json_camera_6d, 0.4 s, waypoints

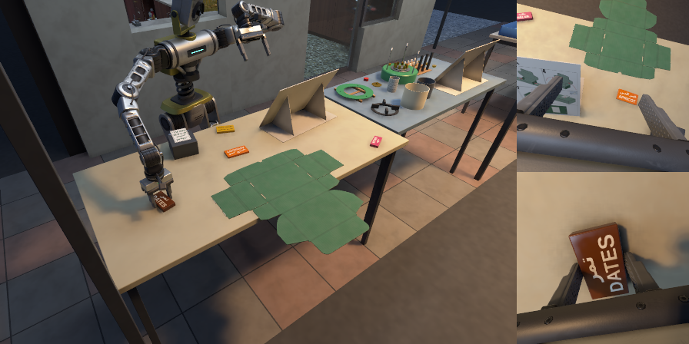R -382 112 1252, 1 78 62, -70 45 -56, 60. L -6 -517 1402, 35 93 6, -84 35 -42, 110. Base. Camera 881, -1 -78 -62
{"right": {"position": [-0.382, 0.112, 1.252], "rotation": [0.717, 0.431, -0.548, -0.697, 0.449, -0.559], "gripper": 0.060}, "left": {"position": [-0.006, -0.517, 1.402], "rotation": [0.418, -0.097, -0.903, -0.837, 0.346, -0.425], "gripper": 0.110}, "base": [0.000, 0.000, 0.000]}

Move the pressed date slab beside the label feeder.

{"right": {"position": [-0.382, 0.108, 1.250], "rotation": [0.723, 0.428, -0.541, -0.690, 0.455, -0.563], "gripper": 0.054}, "left": {"position": [-0.006, -0.517, 1.401], "rotation": [0.418, -0.097, -0.903, -0.837, 0.346, -0.425], "gripper": 0.110}, "base": [0.000, 0.000, 0.000]}
